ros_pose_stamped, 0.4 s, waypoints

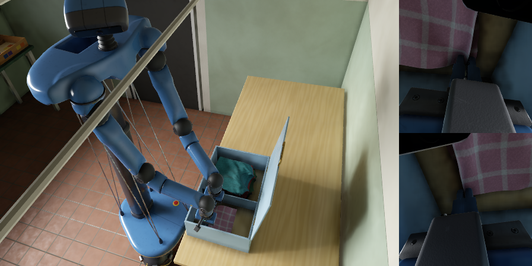R 526 -168 35, -11 3 -99, 98 16 -10, 3. L 505 -45 33, -10 -2 -99, -98 -16 11, 8. Base. Camera 955 -832 1469, -38 61 -70, 88 47 -7
right_pose: {position: {x: 0.5261, y: -0.1683, z: 0.0351}, orientation: {x: -0.648, y: -0.760, z: 0.021, w: 0.051}}
right_gripper: {position: 0.0028}
left_pose: {position: {x: 0.5053, y: -0.0445, z: 0.0332}, orientation: {x: 0.760, y: -0.647, z: -0.034, w: 0.040}}
left_gripper: {position: 0.0080}
base: {forward: 0.0000, left: 0.0000, turn_left: 0.000}

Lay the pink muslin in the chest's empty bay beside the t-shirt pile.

right_pose: {position: {x: 0.5172, y: -0.1690, z: 0.0360}, orientation: {x: -0.650, y: -0.754, z: 0.060, w: 0.081}}
right_gripper: {position: 0.0178}
left_pose: {position: {x: 0.4963, y: -0.0457, z: 0.0348}, orientation: {x: 0.757, y: -0.645, z: -0.063, w: 0.079}}
left_gripper: {position: 0.0180}
base: {forward: 0.0003, left: -0.0005, turn_left: -0.001}
